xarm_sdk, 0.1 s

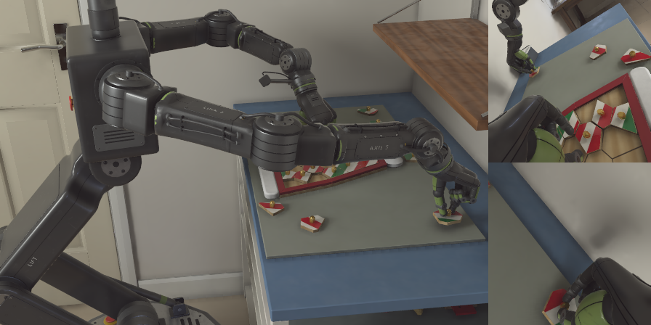R 677 -387 47, 0 0 -100, 98 18 0, 1, tips 15 34 124, 16 56 125, 7 44 72, -10 40 64, -21 39 58. L 493 -49 73, 0 0 -100, -24 97 0, 12, tips 15 -28 124, 15 -66 126, 6 -44 71, -10 -42 62, -21 -39 58. Base. Camera -10 -1425 757, 20 87 -44, 97 -25 -4
right.set_servo_cartesian([677.4, -386.8, 47.0, -180.0, -0.2, 100.1])
right.set_gripper_position(10)
right.move_thumb(15.0, 33.9, 124.3)
right.move_index(16.3, 56.3, 125.4)
right.move_middle(6.5, 43.6, 72.4)
right.move_ring(-10.2, 40.3, 64.3)
right.move_little(-21.4, 39.4, 58.2)
left.set_servo_cartesian([493.0, -48.5, 73.3, -179.9, -0.1, -165.9])
left.set_gripper_position(110)
left.move_thumb(15.0, -27.8, 124.3)
left.move_index(15.2, -66.4, 125.6)
left.move_middle(6.2, -44.1, 70.8)
left.move_ring(-9.8, -41.7, 61.8)
left.move_little(-21.4, -38.8, 58.5)
base.move(0.0, 0.0, 0.0)

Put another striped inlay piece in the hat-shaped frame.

right.set_servo_cartesian([671.2, -375.5, 67.6, -179.8, -0.2, 97.4])
right.set_gripper_position(1)
right.move_thumb(16.0, 47.6, 119.4)
right.move_index(17.8, 44.1, 120.9)
right.move_middle(6.5, 43.6, 69.5)
right.move_ring(-10.2, 40.3, 61.5)
right.move_little(-20.5, 40.1, 55.9)
left.set_servo_cartesian([505.0, -15.1, 74.2, -179.7, -0.1, -167.6])
left.set_gripper_position(108)
left.move_thumb(14.9, -28.1, 124.3)
left.move_index(15.1, -66.3, 125.5)
left.move_middle(6.1, -43.8, 72.8)
left.move_ring(-9.8, -41.6, 63.2)
left.move_little(-21.2, -38.9, 58.9)
base.move(-0.2, -0.2, 0.0)
